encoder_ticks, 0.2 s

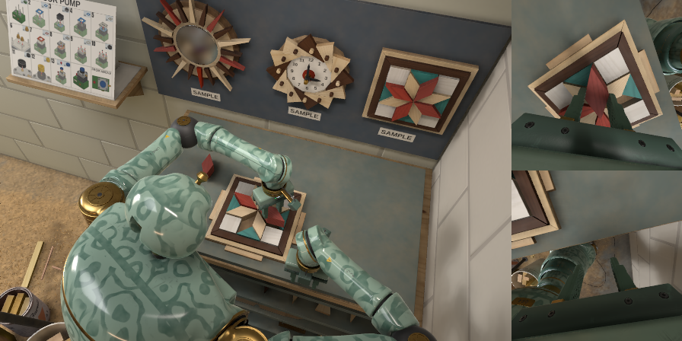R joints 109 50 -102 135 -119 99 28, 358 -183 112, 0 0 -100, 43 -90 0, 48. L joints 97 18 -86 99 125 -114 10, 457 28 118, 0 0 -100, -95 32 0, 38. Torso joints 287. Base. Camera -41 -374 1136, 45 42 -79, 70 -72 1
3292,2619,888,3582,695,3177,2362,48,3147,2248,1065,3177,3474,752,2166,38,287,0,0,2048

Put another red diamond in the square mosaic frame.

3292,2619,888,3582,695,3177,2363,48,3129,2250,1063,3175,3454,760,2158,0,287,0,0,2048
